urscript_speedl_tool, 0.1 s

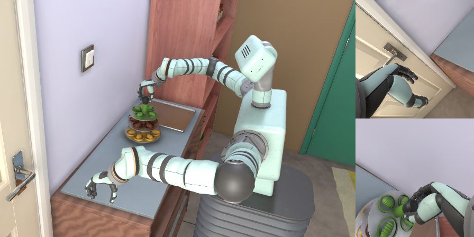R -59 740 1425, 1 100 -2, -86 1 51, 28, tips 12 18 104, 18 59 105, 4 59 105. L -135 752 789, 0 100 0, 95 0 -30, 45, tips 13 -10 105, 18 -68 106, 3 -68 106. Base. Camera 948, 6 50 86, 99 -12 0

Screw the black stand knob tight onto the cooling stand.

speedl(in_tool([-0.004, -0.003, -0.001, -0.02, 0.01, 1.48]), a=5) # right
rq_move(213) # right
set_thumb([0.000, 0.000, 0.000]) # right
set_index([0.000, 0.000, 0.000]) # right
set_middle([0.000, 0.000, 0.000]) # right
speedl(in_tool([0.000, 0.000, 0.000, 0.00, 0.00, 0.00]), a=5) # left
rq_move(110) # left
set_thumb([0.000, 0.000, 0.000]) # left
set_index([0.000, 0.000, 0.000]) # left
set_middle([0.000, 0.000, 0.000]) # left
set_base([0.000, 0.000, 0.00])
